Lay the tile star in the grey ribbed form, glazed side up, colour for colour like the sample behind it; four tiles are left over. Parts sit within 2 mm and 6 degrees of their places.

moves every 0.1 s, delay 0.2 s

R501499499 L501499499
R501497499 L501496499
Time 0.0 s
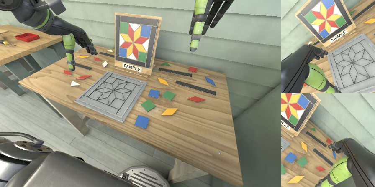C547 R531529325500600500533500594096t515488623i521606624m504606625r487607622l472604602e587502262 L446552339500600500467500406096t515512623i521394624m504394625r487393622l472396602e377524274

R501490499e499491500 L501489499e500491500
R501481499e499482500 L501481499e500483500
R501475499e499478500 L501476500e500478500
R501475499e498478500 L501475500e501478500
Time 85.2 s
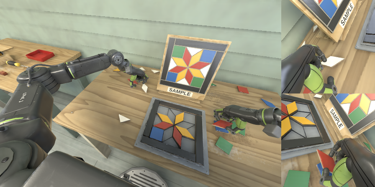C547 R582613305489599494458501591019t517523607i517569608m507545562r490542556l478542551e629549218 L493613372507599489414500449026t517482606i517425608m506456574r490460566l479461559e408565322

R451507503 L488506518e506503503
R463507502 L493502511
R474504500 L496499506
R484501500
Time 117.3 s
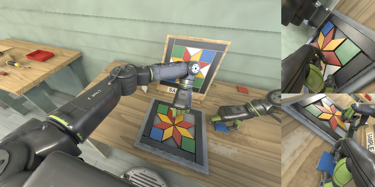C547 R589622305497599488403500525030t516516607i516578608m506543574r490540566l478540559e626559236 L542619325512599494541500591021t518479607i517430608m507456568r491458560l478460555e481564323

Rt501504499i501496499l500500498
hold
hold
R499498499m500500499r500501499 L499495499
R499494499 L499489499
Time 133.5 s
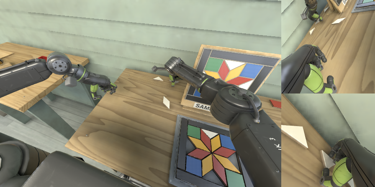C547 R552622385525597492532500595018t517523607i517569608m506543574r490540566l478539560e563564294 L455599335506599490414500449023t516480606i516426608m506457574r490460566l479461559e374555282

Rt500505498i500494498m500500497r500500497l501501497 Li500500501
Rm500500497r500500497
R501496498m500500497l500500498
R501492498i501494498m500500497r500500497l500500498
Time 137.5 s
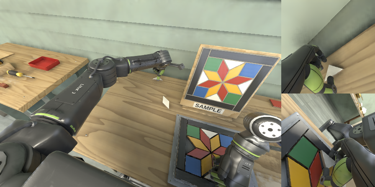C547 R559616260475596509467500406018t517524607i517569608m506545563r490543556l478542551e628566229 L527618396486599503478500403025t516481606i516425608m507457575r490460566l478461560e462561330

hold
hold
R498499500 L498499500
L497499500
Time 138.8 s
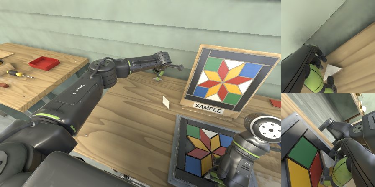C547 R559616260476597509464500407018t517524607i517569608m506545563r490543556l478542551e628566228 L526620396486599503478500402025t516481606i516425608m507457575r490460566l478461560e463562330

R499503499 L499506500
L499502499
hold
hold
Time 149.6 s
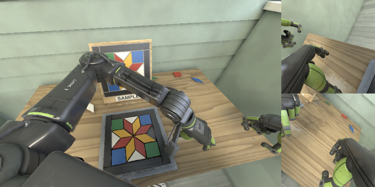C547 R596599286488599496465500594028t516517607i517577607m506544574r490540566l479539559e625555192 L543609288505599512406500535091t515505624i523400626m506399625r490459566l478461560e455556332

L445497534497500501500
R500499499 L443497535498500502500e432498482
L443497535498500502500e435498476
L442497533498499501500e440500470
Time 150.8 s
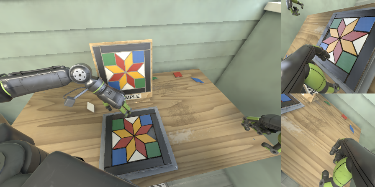C547 R596599286488599496465500594028t516517607i517577607m506544574r490540566l479539559e626555191 L467607319505599511406501533072t515496624i523410625m506409625r490459566l478461560e377556291

L434500506503500499500e488500450
L442501521504500499500e494503475
L452502539504500499500e500503503
L466502555503500500500
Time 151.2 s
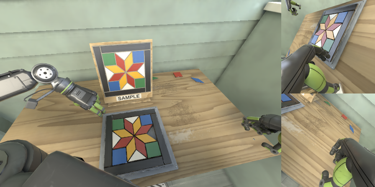C547 R596598286488599496465500594028t516517607i517577607m506544574r490540566l479539559e626555192 L438606320507598517406501533072t515496624i523410625m506409625r490459566l478461560e369555266

L478503563503500501500
L484503567503500501500
L485502567503500500500
L487501566504500500500
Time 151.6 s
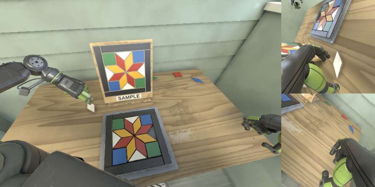C547 R596599286489599496465500594028t516517607i517577607m506544574r490540566l479539559e626555192 L422607341509597522406501533072t515496624i523410625m506409625r490459566l478461560e371556274

L494502564504500500500
L518504554e532500549
L544505541502501501500e531499541
L560502528e528499532
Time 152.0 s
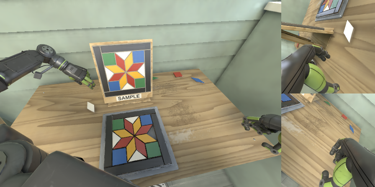C547 R596599286489599496465500594028t516517607i517577607m506544574r490540566l479539559e626555191 L416608369510596526406501533072t515496624i523410625m506409625r490459566l478461560e380557296

L565501517e524500524
L560501511
L549503507501500500500
L537503505
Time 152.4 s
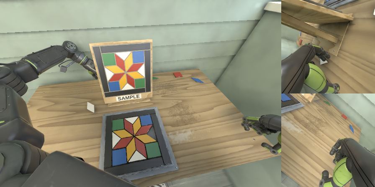C547 R596599286489599496465500594028t516517607i517577607m506544574r490540566l479539559e626555191 L438611383510596528406500534072t515496624i523410626m506409625r490459566l478461560e393557311

L526502503501500499500
L516500502
L509499500501500500500
hold
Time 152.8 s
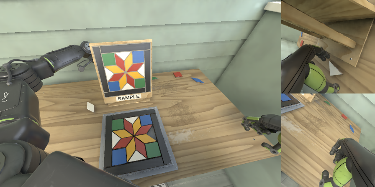C547 R596599286488599496465500594028t516517607i517577607m506544574r490540566l479539559e625555191 L455612386510595528406500534072t515496624i523410626m506409625r490459566l478461560e400558317

L501499499
hold
hold
L501502499m500501500
L502506498
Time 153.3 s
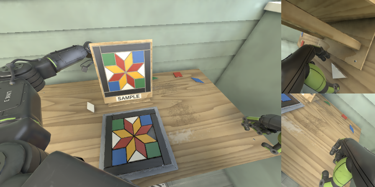C547 R596599286488599496465500594028t516517607i517577607m506544574r490540566l479539559e626555191 L458612386510595529406500534072t515496624i523410626m506409625r490459566l478461560e401558318

L501510498
L500511499
L500509500
L500506499
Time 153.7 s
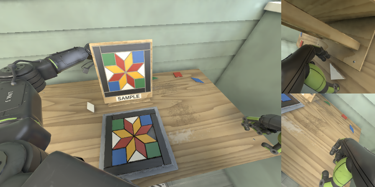C547 R596599286488599496465500594028t516517607i517577607m506544574r490540566l479539559e625555191 L458615386510595529406500534071t515496624i523410626m506410625r490459566l478461560e401559318

hold
hold
Lt500495500i501504500m500505500
L500500499500500500500
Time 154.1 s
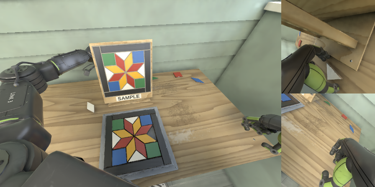C547 R596599286488599496465500594028t516517607i517577607m506544574r490540566l479539559e625555191 L458618386510595529406500534071t515496624i523411626m506410625r490459566l478461560e401561318

Lt500495500i501504500m500505500
Lt500499500i501501500m500501500
Lt500494500i501503500m500503500r500500499l501500499
Lt500490500i500506500m500505500r500500497l501500497
Lt500488499i500507500m500506499
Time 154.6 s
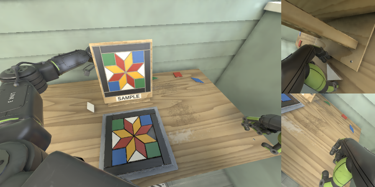C547 R596599286488599496465500594028t516517607i517577607m506544574r490540566l479539559e625555191 L459618386511595529406500534062t515492624i523413625m506415625r490459566l478461560e401561318

Lt500502500i501503500m500499500r500500501l500500501
L497500499t499506500i501501500l500500502
L491500498t499508500e495496496
L485500497t500504500
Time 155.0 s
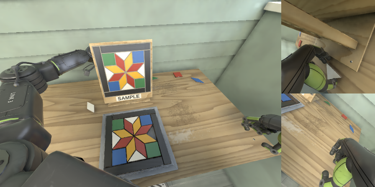C547 R596599286488599496465500594028t516517607i517577607m506544574r490540566l479539559e625555191 L459618386511595529406500534053t515485624i523417625m506418625r491460564l479461558e401561318

L479500497t500501500m501499500
L476500496
L474500495t500499500
L473500495m500501500
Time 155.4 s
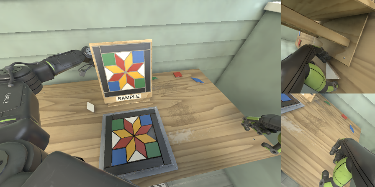C547 R596599286488599496465500594028t516517607i517577607m506544574r490540566l479539559e625555191 L452618385511595529406500534060t515491624i524416625m506415625r491459566l479461559e398560316

L470500494
L468501494
L467501494
L466501494m500502500
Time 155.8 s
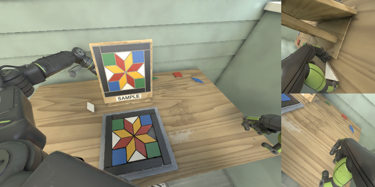C547 R596599286488599496465500594028t516517607i517577607m506544574r490540566l479539559e625555191 L440618383511595529406500534059t515490624i524416625m506415625r491459566l479461559e393560312

L465501491
L465501488m500502501
L465501487
L466501485i501502500
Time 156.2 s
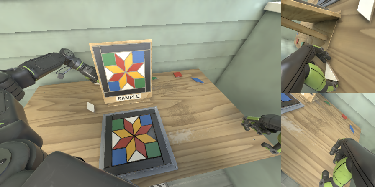C547 R596599286488599496465500594028t516517607i517577607m506544574r490540566l479539559e625555191 L426618379511595529406500534059t515490624i524416625m506416625r491459566l479461559e388560307

L469501480
L473501475
L476501473m500500499
L478501473500500500500i501502501
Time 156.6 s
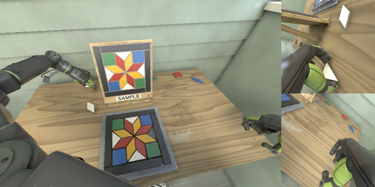C547 R596599286488599496465500594028t516517607i517577607m506544574r490540566l479539559e626555191 L413618372511595529406500534058t515490624i524416625m506417626r491459566l479461559e382560299

L481501472
L486501471
L488502472
L489502473i501500500
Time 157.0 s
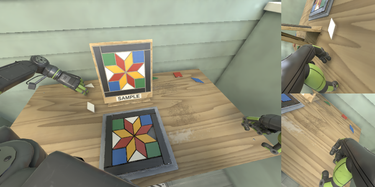C547 R596599286488599496465500594028t516517607i517577607m506544574r490540566l479539559e626555191 L405618360511595529406501533058t515490624i523418626m506417625r491459566l479461559e376558288

L490502475i501499500
Re500499500 L491502477e493499479
L492502480
L493502483t500506500i502493500m500494500
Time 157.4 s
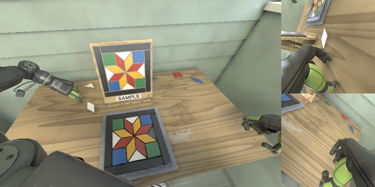C547 R596599286488599496465500594028t516517607i517577607m506544574r490540566l479539559e626555192 L400618349511595530406501533057t515490624i523418626m506417625r491459566l479461559e371555277

L495502490i502491499m500493500
Li502490499
Li502492499
Lt500501500i502494500
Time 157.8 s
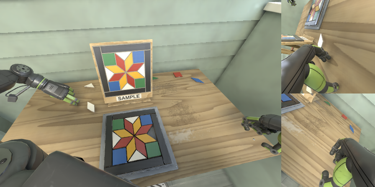C547 R596599286488599496465500594028t516517607i517577607m506544574r490540566l479539559e626555192 L398618344511595530406501533068t515495624i524413625m506411625r491459566l479461559e370555271

L501501500i502495500
L501500500
L501497500i501498500
L500493500
L500486500i499503500
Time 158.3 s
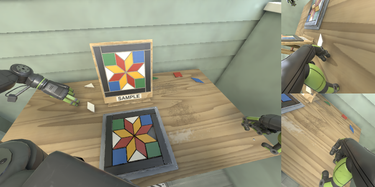C547 R596599286488599496465500594028t516517607i517577607m506544574r490540566l479539559e626555192 L398618344511595529406501534073t515496624i525406625m506410625r491459566l479461559e370555271

L501481502i498504500
L502483509
L503488518
L504494523
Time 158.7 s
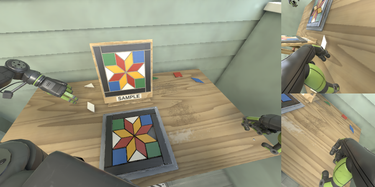C547 R596599286488599496465500594028t516517607i517577607m506544574r490540566l479539559e626555192 L398612344511595529406500534072t515496624i524409625m506410625r491459566l479461559e370555270

L504498524
L503499518
L502499509
L501499503
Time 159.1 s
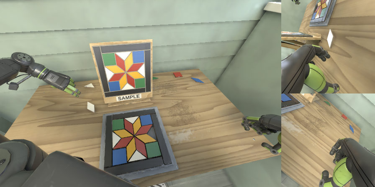C547 R596599286488599496465500594028t516517607i517577607m506544574r490540566l479539559e626555191 L399610353511595529406501534071t515496624i524409625m506410625r491459566l479461559e372555278

hold
hold
hold
hold
hold
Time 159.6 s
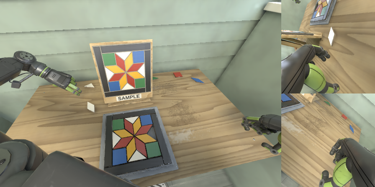C547 R596599286488599496465500594028t516517607i517577607m506544574r490540566l479539559e626555191 L400610355511595529406500534071t515496624i524409625m506410625r491459566l479461559e373556281

L501499500
L502499500
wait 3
L510496494497496501500
L522491488495491502500
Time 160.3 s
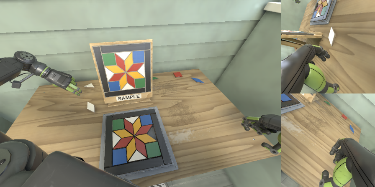C547 R596599286488599496465500594028t516517607i517577607m506544574r490540566l479539559e626555191 L400610355511595529406500534071t515496624i524409625m506410625r491459566l479461559e373556281

L534486483492486502500
L542482478490482502500
L548480475488479502500
L551480474486477501500
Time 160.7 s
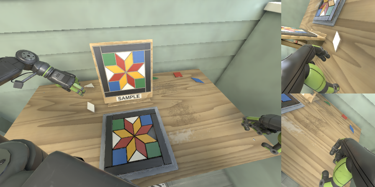C547 R596599286488599496465500594028t516517607i517577607m506544574r490540566l479539559e626555191 L408607350505597523402500522071t515496624i524410625m506410625r491459566l479461559e371555277

L554483477486475499500
L555488481487474498500
L551495487489475497500
L545500494491478497500
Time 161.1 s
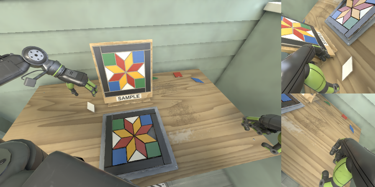C547 R596599286488599496465500594028t516517607i517577607m506544574r490540566l479539559e626555192 L430599339499600505401500488071t515496624i524410625m506410625r491459566l479461559e370554274

L535502498493482497500
L525503500496487497500
L520504501497493499500
L516504502497498501500l500499502
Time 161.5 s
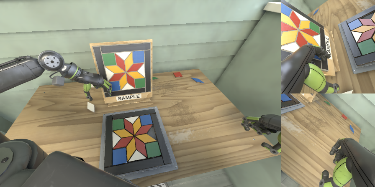C547 R596599286489599496465500594028t516517607i517577607m506544574r490540566l479539559e626555192 L449598336504600493410501456071t515496624i524410625m506410625r491459566l479461558e372554279

Ll500499502
L502501504498501501500l499499502
hold
Ll499499503
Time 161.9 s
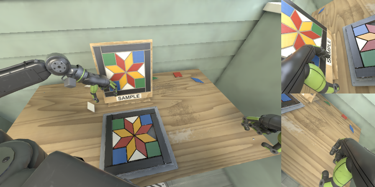C547 R596599286488599496465500594028t516517607i517577607m506544574r490540566l479539559e625555192 L455599335507599491414501449071t515496624i524410625m506410625r491459566l480462558e372555282

Ll499499503
B499503506
B497506517
B495510529
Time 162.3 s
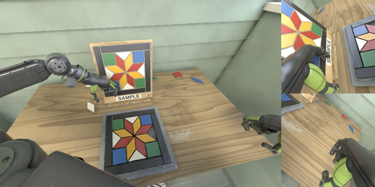C547 R596599286488599496465500594028t516517607i517577607m506544574r490540566l479539559e626555192 L455599335507599491414501449071t515496624i524410625m506410625r491459566l479461560e373555282

B493514539
Ll500500499 B491518549
B490521557
B488524565
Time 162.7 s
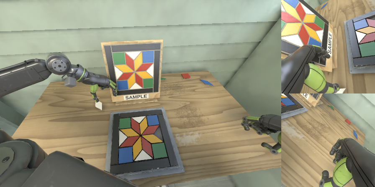C547 R596599286488599496465500594028t516517607i517577607m506544574r490540566l479539559e625555191 L454599335506599490414500449071t515496624i524410625m506410625r491459566l478460561e372555282

B487526571
B486527575
B485527577
B485528578
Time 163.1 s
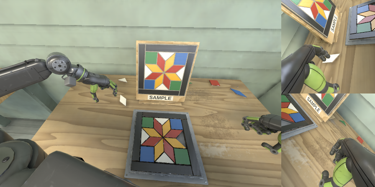C547 R596599286488599496465500594028t516517607i517577607m506544574r490540566l479539559e625555191 L454599335506599490414500449071t515496624i524410625m506410625r491459566l478460560e373555282

B486527576
B486526573
B487524568
B489522562
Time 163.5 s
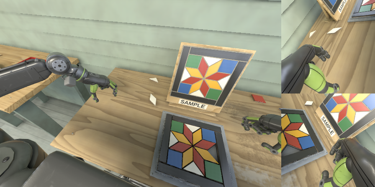C547 R596599286488599496465500594028t516517607i517577607m506544574r490540566l479539559e626555191 L455599335506599490414500449071t515496624i524410625m506410625r491459566l478460560e373555282

B491520554
B492516544
B494512534
B496509523
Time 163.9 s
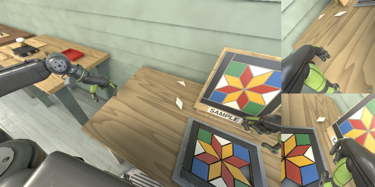C547 R596599286489599496465500594028t516517607i517577607m506544574r490540566l479539559e626555192 L455599335507599490414500449071t515496624i524410625m506410625r491459566l478460560e373555282

B498505512
hold
hold
hold
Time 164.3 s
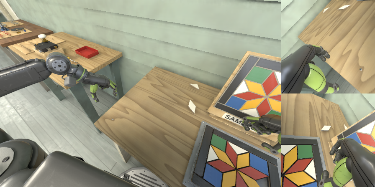C547 R597599286489599496465500594028t516517607i517577607m506544574r490540566l479539559e626555192 L455599335507599490414501449071t515496624i524410625m506410625r491459566l478460560e373555282

hold
hold
R493499509500506499500t500502499i500498500
R486500520500513497500t500504499m500500499
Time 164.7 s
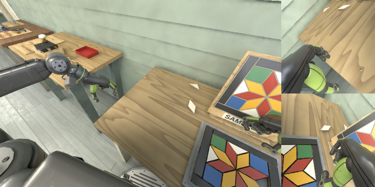C547 R596599286488599496465500594028t516517607i517577607m506544574r490540566l479539559e625555191 L454599335506599490414500449071t515496624i524410625m506410625r491459566l478460560e373555282

R478500531500520496500t500502499m501500500
R472500539500525495500t500502500i500498500m500500499
R468499545501529494500t500499500i500499500m500500501
R467498549501533493500
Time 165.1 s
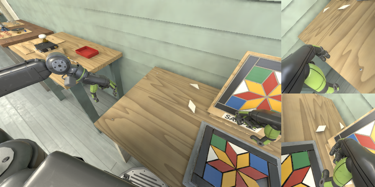C547 R591599294492600497482501598025t516520606i517575607m506544574r490540566l479539559e628557201 L454599335506599490414500449071t515496624i524410625m506410625r491459566l478460560e373555282

R466498551500534493500t500499500i500501500e482507605
R465498551498534494500e466501605
R466499551497534494500e452497598
R467501551497533494500e445483584
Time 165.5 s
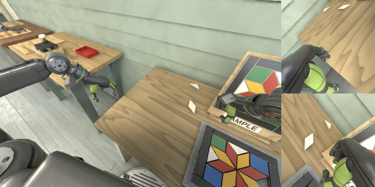C547 R577599314501600499528501596025t516519606i517574607m506544575r490540566l479539559e626562238 L454599335506599490414500449071t515496624i524410625m506410625r491459566l478460560e373555282

R475505552496529494500e443471567 Le500502500
R489507554497525495500e445472550
R509515551498516497500e462493530
R527520547499507499500e478507516 Le500498500
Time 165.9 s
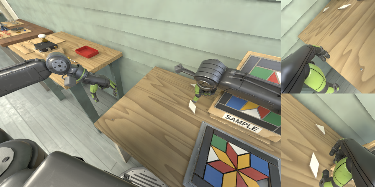C547 R564600336508599492569501572025t516519606i517575607m506544575r490540566l479539559e605555275 L455599335506599490414500449071t515496624i524410625m506410625r491459566l478460560e373555281

R537524545e485512510
R538526543e483519510 Le501503500
R533520539
R528517532
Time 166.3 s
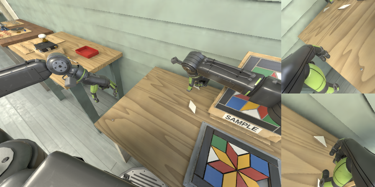C547 R572608358509599488580500560025t516519606i517575607m506544575r490540566l479539559e591555284 L455599335506599489414500449071t515496624i524410625m506410625r491459566l478460560e373555281

R522514523
R517512516
R512508509
R507504504501500500500
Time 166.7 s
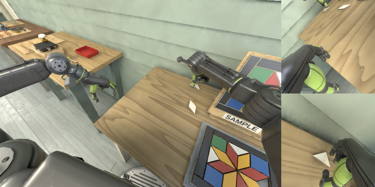C547 R583615373509599488580501560025t516519606i517575607m506544575r490540566l479539559e582561289 L455599335506599490414500449071t515496624i524410625m506410625r491459566l478460560e373555281

R503501501
hold
hold
hold
